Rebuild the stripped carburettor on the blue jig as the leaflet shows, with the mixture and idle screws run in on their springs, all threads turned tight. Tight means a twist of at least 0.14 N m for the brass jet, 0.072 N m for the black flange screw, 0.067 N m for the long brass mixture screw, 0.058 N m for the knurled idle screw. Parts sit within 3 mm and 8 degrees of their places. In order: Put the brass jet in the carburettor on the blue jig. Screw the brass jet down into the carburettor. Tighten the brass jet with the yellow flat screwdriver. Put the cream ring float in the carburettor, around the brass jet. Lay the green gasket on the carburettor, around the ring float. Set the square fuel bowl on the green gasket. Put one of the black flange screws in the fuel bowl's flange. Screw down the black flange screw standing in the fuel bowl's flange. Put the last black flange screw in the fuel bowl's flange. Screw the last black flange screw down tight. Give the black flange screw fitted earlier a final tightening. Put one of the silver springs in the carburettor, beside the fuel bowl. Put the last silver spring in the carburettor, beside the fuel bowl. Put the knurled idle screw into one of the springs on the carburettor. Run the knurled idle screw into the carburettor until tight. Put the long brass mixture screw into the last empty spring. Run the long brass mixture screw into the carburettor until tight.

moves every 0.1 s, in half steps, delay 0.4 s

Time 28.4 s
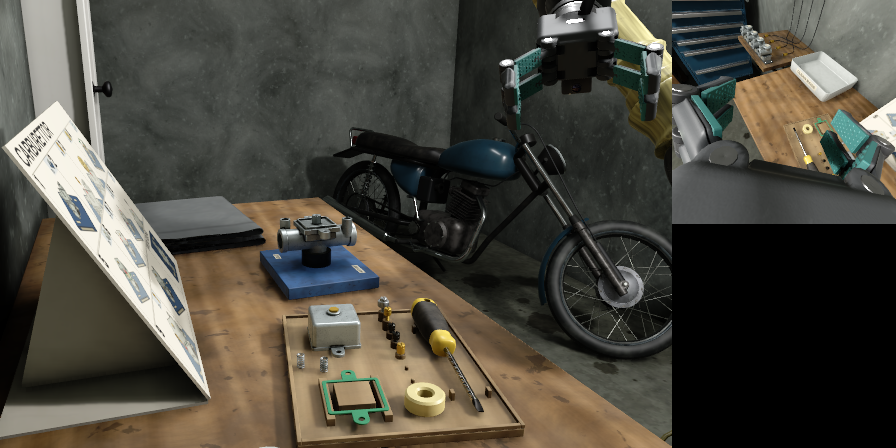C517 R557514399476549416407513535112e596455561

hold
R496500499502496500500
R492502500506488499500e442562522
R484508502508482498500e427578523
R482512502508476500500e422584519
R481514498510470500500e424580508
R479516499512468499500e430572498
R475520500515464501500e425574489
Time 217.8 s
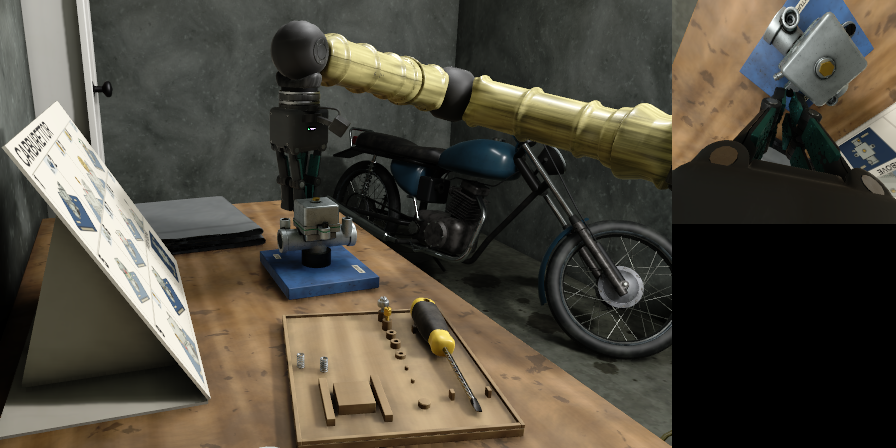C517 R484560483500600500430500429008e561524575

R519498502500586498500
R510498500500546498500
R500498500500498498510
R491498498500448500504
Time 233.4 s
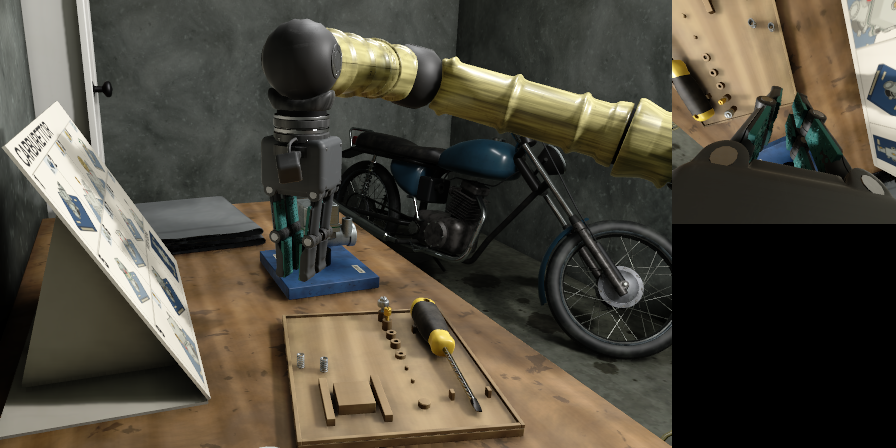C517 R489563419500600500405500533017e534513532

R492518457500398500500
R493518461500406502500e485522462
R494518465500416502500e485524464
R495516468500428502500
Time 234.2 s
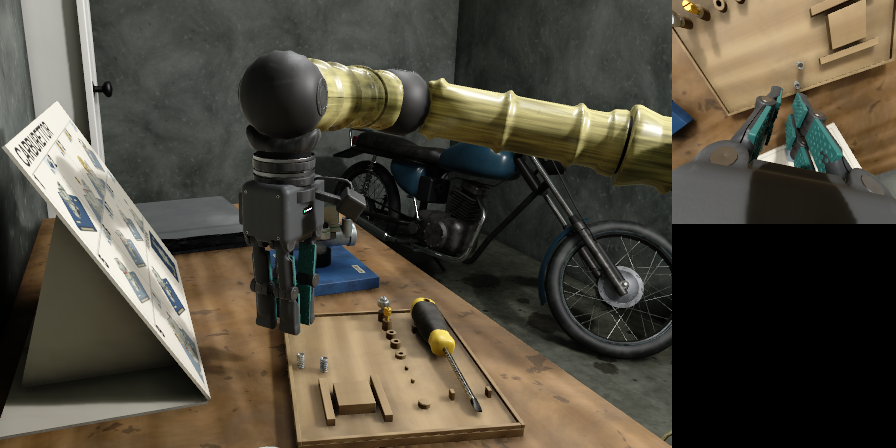C517 R485571400501600500458500409017e526523515

hold
hold
hold
R502512500
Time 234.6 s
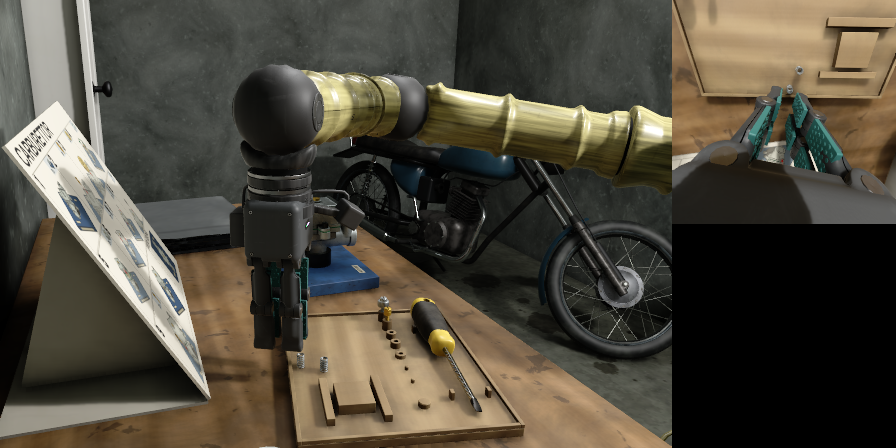C517 R485574397501600500488500401017e524525510

R502522500498500499500
R502522500
R500516500500500500500
R501508498
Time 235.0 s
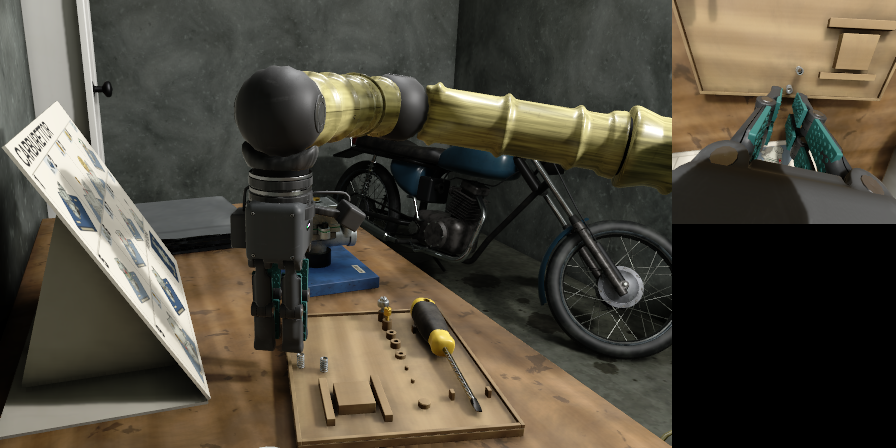C517 R485574396500600500489500401017e524525510

hold
hold
R500498500500500500483
hold
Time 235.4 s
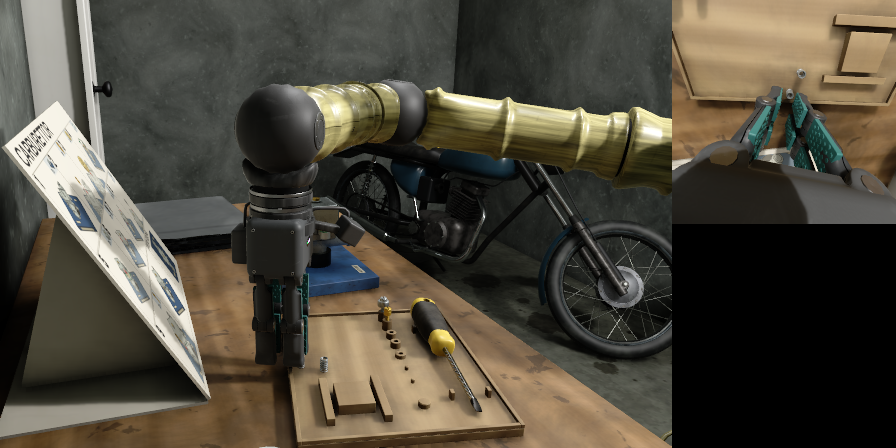C517 R485579396500600500489500401017e524527511

hold
hold
hold
hold
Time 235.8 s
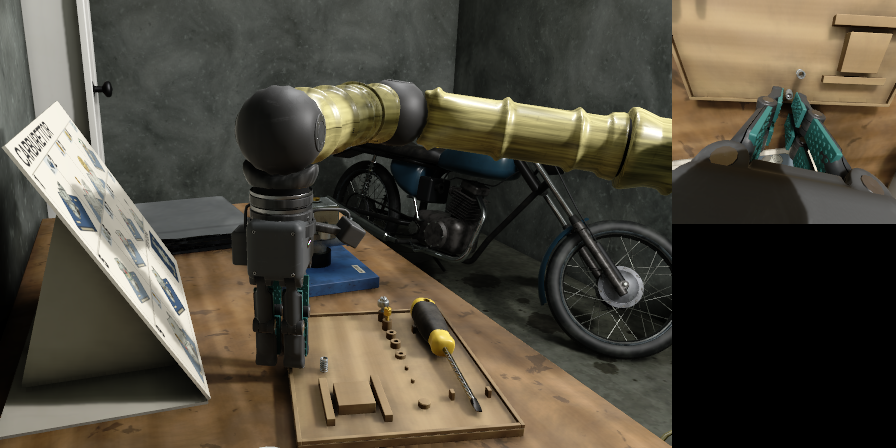C517 R485579396500600500489500401009e524527510

R499480506
R498462519
R496454550e511488538
R490458580
R485458602500498500500
R485456610
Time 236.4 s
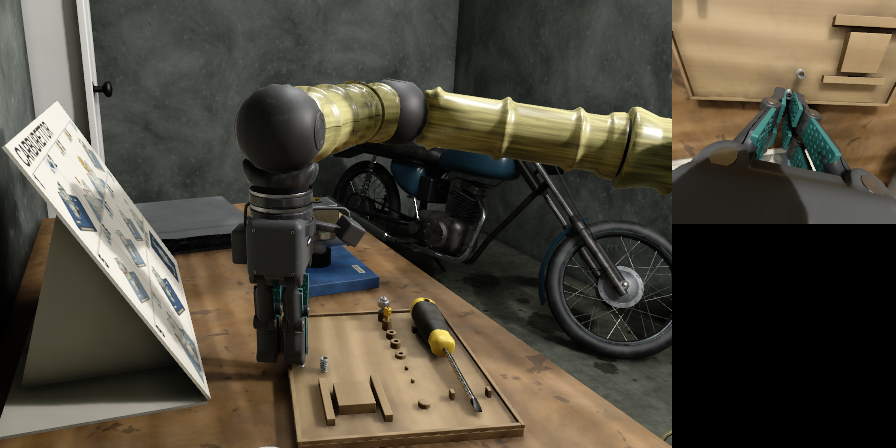C517 R485577397500600500489500401008e524526511

R486458612500498500500e534494582
R484462615500498498500
R485464617501498498500
R484462613502498500500
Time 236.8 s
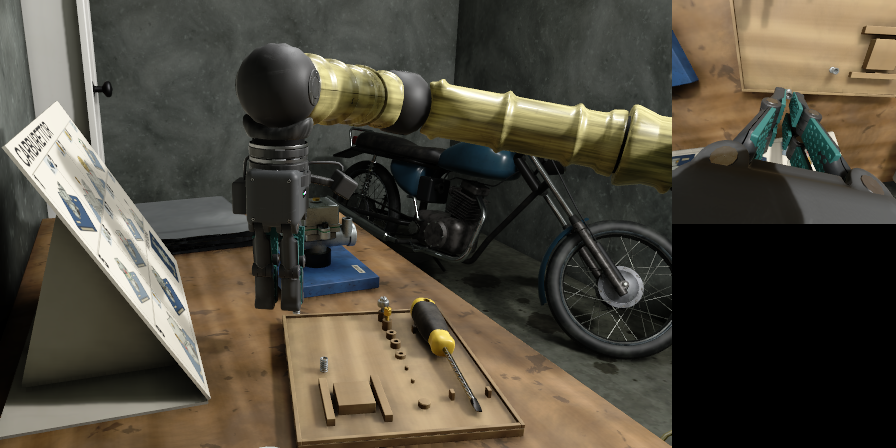C517 R483568413500600499489499401008e528523524

R485466610502498500500
R485470609502498500500e540500563
R486474598500498500500e541496558
R489482583500498500500e540474548
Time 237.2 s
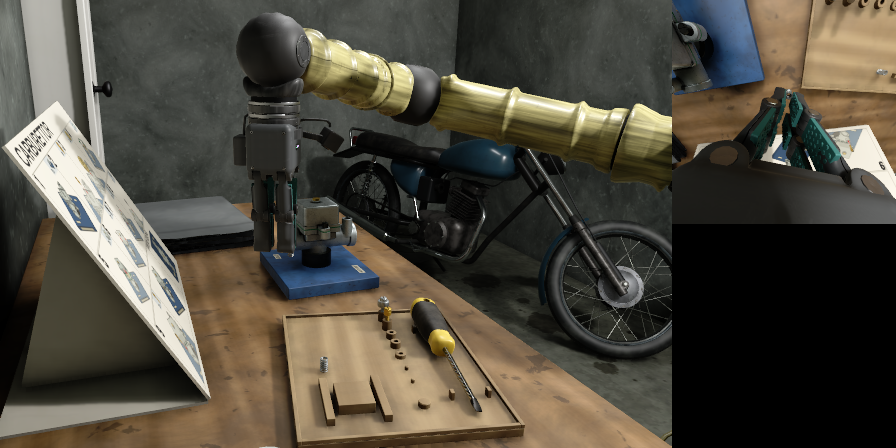C517 R479559438500600499491499400008e537521542

R493496555e528476530
R497512530
R496528511
R499530504
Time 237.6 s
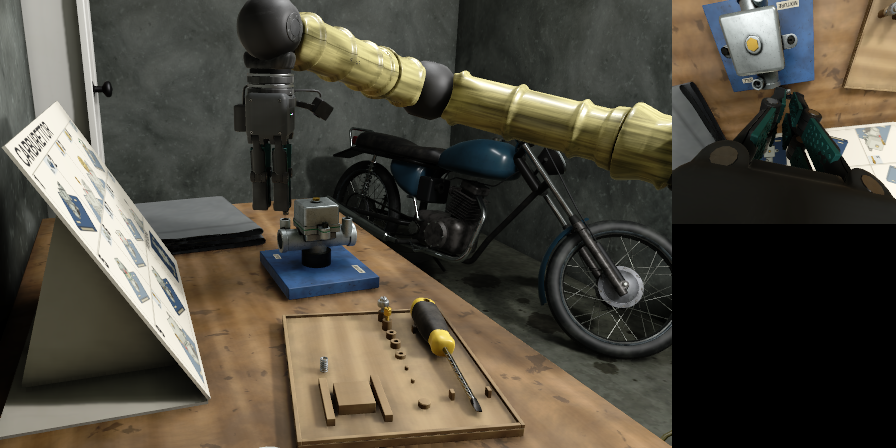C517 R476553461501600499492499400008e546520557

R502518500
hold
hold
hold
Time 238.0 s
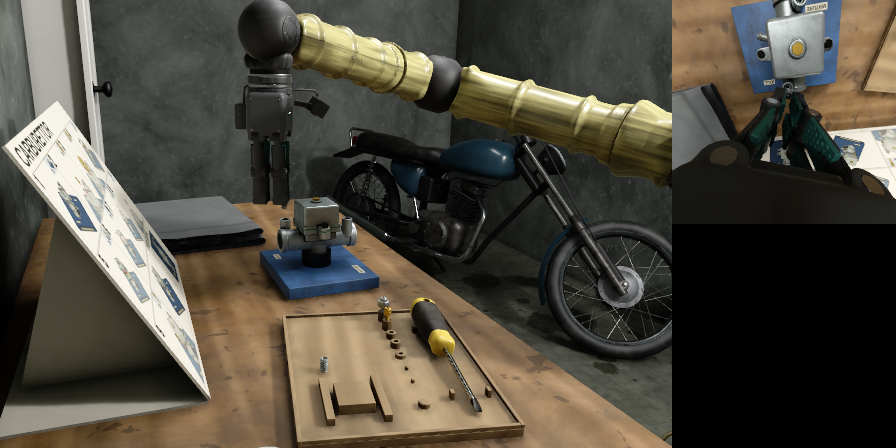C517 R475555469501600499493499400008e550518562

hold
R501500496
R501504496
R501508498
R500510500
R500510500
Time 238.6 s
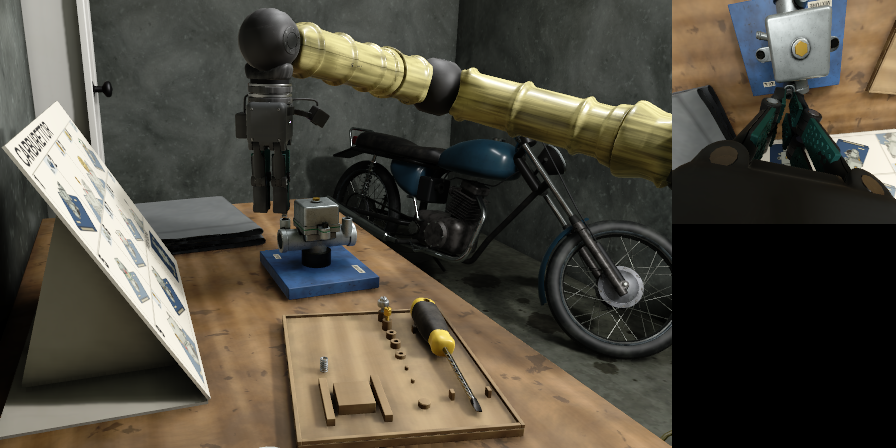C517 R475557470501600499493499400008e550519562

R500512500
hold
hold
R500508500502498501500
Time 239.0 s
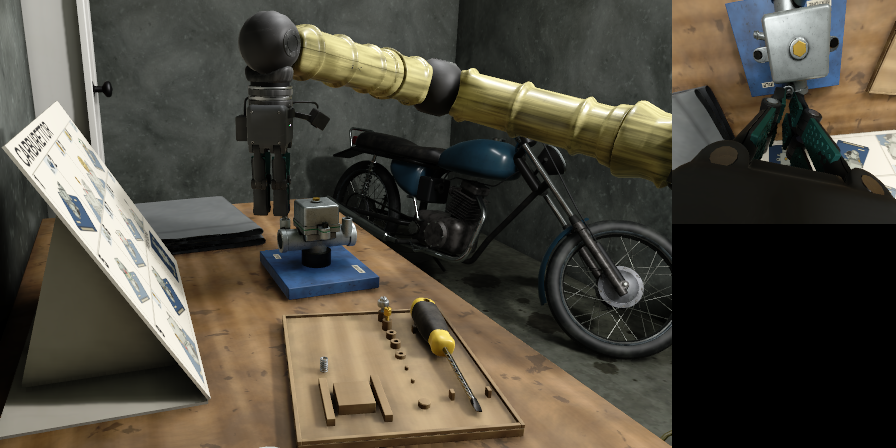C517 R475558469501600499493499400008e550519562

R500504498
R498500499
hold
R498498499
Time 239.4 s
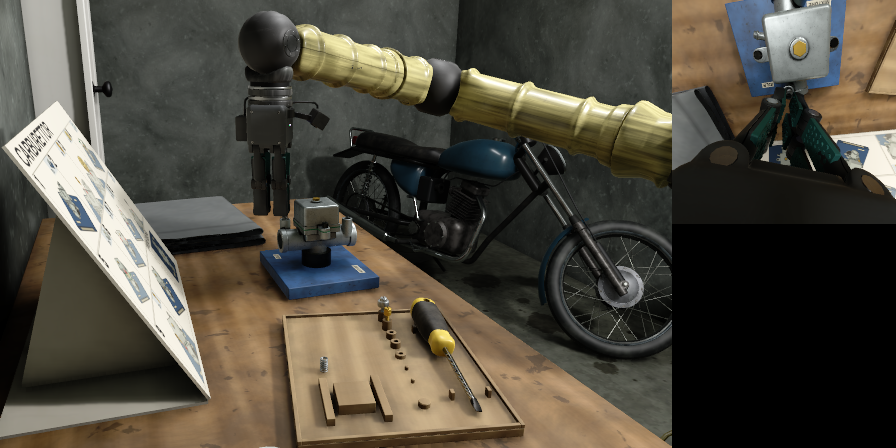C517 R475558469501600499493499400008e550519562

R497498497
R499498496
hold
R501498498
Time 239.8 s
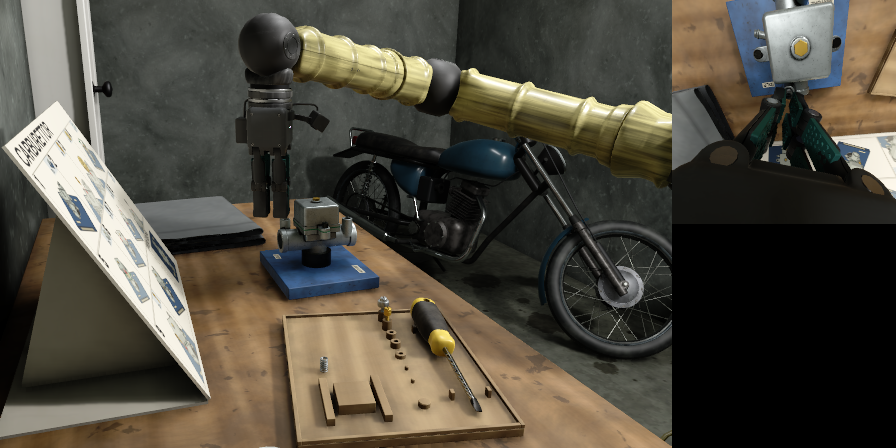C517 R475559469500600500494500400008e550519562

R503498497
hold
R502498500
hold
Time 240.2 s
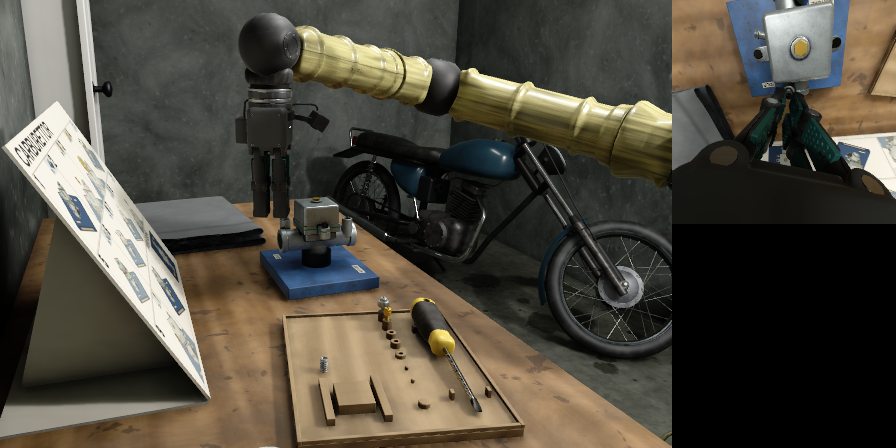C517 R475559469500600500494500400008e550519562

R500498502
R500500502
R500500502
R498500500
hold
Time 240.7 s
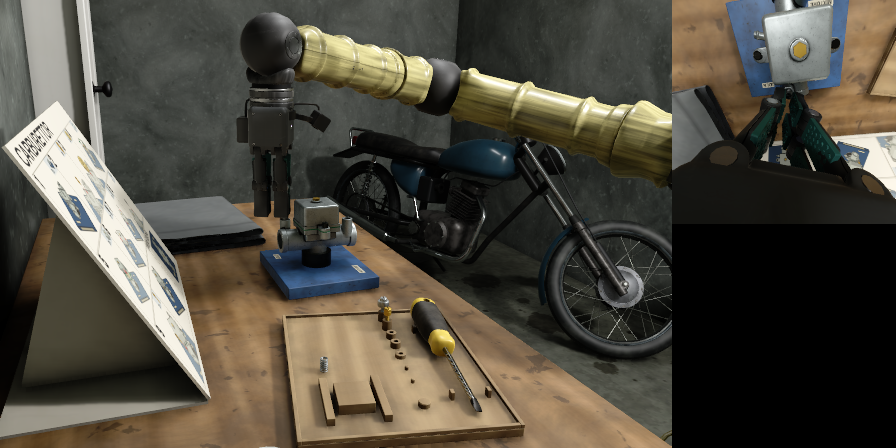C517 R475558469500600500494500400008e550519562

R498500499
hold
R498500499500500500500
R498500499
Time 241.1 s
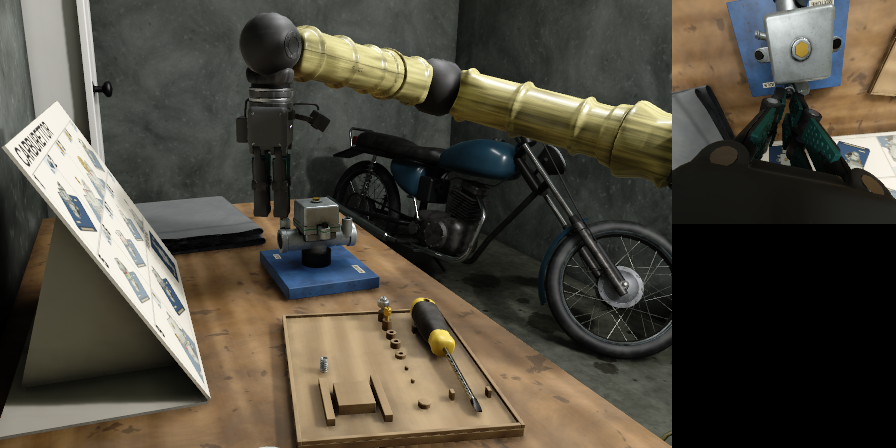C517 R475559469500600500494500400008e550519562

hold
R500500498
R501504498
R502506500
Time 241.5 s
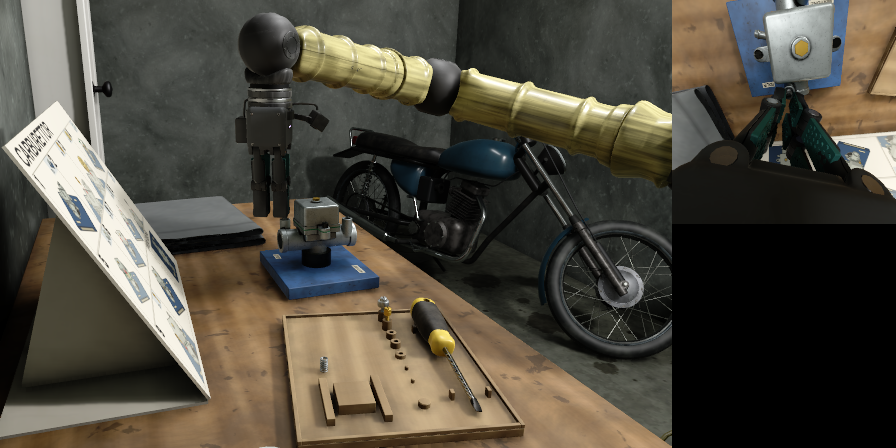C517 R475559469501600499494499400008e550519562

R500504500
hold
hold
hold
R500500498500500500510
